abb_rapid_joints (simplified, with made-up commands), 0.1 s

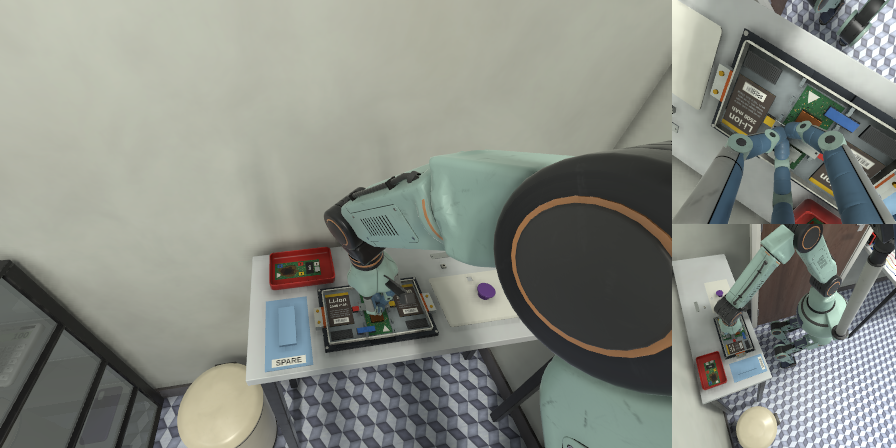R joints -27 21 102 -25 53 -60, 437 152 830, 6 -25 -97, -21 94 -26, 2, tips 0 -5 146, 11 3 147, -11 3 147. Torso joints 134. Base. Camera 68 217 1390, 73 6 -68, 8 -100 0
MoveAbsJ [-26.6,20.7,101.6,-25.1,53.3,-60.2], v10, fine, tool0;
g_MoveTo 2.2;
Set_thumb [0.0,-5.1,146.0];
Set_index [10.7,3.0,146.7];
Set_middle [-10.5,3.1,146.8];
Set_torso [134.4];
Set_base [0.0,0.0,0.0];

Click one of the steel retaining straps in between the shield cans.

MoveAbsJ [-26.4,21.5,101.9,-25.2,52.5,-59.9], v40, fine, tool0;
g_MoveTo 0.0;
Set_thumb [0.0,-2.9,144.6];
Set_index [3.9,2.0,143.3];
Set_middle [-3.5,1.7,143.4];
Set_base [-0.1,0.0,0.0];
